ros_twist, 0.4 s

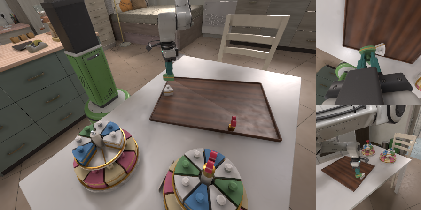R 503 107 111, 0 0 -100, 73 -69 0, 16. Base. Camera 894 -450 484, -50 56 -66, 80 60 -10

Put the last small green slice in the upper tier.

twist: {linear: {x: 0.049, y: -0.224, z: 0.084}, angular: {x: 0.00, y: 0.00, z: -0.39}}
gripper: {position: 0.012}
cmd_vel: {linear: {x: 0.000, y: 0.000}, angular: {z: 0.000}}
